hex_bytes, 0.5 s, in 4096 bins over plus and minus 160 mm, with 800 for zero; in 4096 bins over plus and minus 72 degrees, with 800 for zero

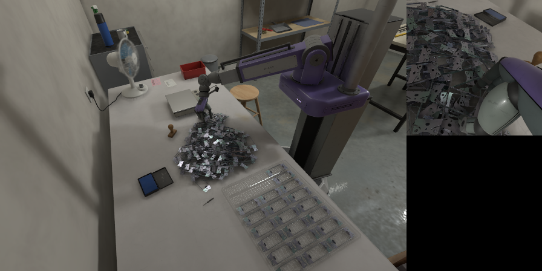R -39 772 969, 32 93 -20, -65 7 -75, 24, tips 15 18 122, 15 77 123, 6 37 87, -8 31 78, -18 32 70. Base. Camera 819, -6 68 73, 100 9 0

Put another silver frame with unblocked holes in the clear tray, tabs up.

7E680182B800800800D447FE85D8008017AF800800800800800800800800800800800800800
